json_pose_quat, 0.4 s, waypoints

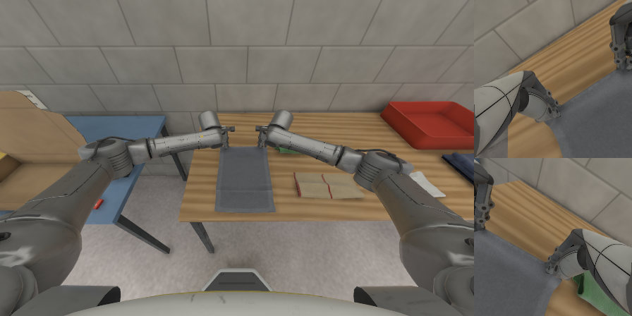R 736 -126 61, -10 14 -99, 99 4 -10, 0, tips 18 45 134, 25 52 135, 6 57 137, -11 52 132. L 734 59 61, -10 -13 -99, -99 5 10, 0, tips 17 -41 136, 25 -48 133, 7 -57 137, -11 -52 132. Base. Head 0 49. Camera 136 0 644, 66 0 -75, 0 -100 0
{"right": {"position": [0.736, -0.126, 0.061], "rotation": [0.085, -0.692, -0.717, -0.013], "gripper": 0.000, "thumb": [0.018, 0.045, 0.134], "index": [0.025, 0.052, 0.135], "middle": [0.006, 0.057, 0.137], "ring": [-0.011, 0.052, 0.132]}, "left": {"position": [0.734, 0.059, 0.061], "rotation": [0.085, 0.688, -0.721, 0.013], "gripper": 0.000, "thumb": [0.017, -0.041, 0.136], "index": [0.025, -0.048, 0.133], "middle": [0.007, -0.057, 0.137], "ring": [-0.011, -0.052, 0.132]}, "base": [0.000, 0.000, 0.000], "head": [0.001, 0.848]}

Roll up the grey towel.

{"right": {"position": [0.729, -0.126, 0.088], "rotation": [0.068, -0.693, -0.717, -0.030], "thumb": [0.022, 0.080, 0.116], "index": [0.020, 0.032, 0.125], "middle": [0.006, 0.044, 0.130]}, "left": {"position": [0.728, 0.059, 0.087], "rotation": [0.068, 0.690, -0.720, 0.030], "thumb": [0.020, -0.063, 0.128], "index": [0.023, -0.043, 0.131], "middle": [0.006, -0.049, 0.133], "ring": [-0.011, -0.051, 0.132]}}
